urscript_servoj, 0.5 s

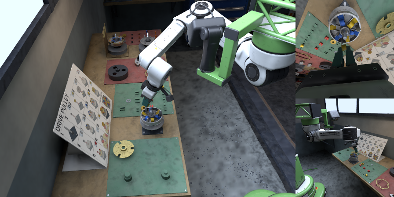R joints 22 99 -101 118 -108 75 -96, 709 226 147, 34 7 -94, -28 96 -3, 13. Torso joints 426. Base. Camera 109 757 914, 54 -49 -68, -70 -72 -4
servoj([0.3773, 1.7297, -1.7561, 2.0627, -1.8805, 1.3125, -1.6781])
rq_move(220)
set_torso([0.426])
set_base([0.000, 0.000, 0.0000])

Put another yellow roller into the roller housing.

servoj([0.3493, 1.6878, -1.8009, 2.0530, -1.9398, 1.2881, -1.6793])
rq_move(233)
set_base([0.000, 0.000, 0.0004])
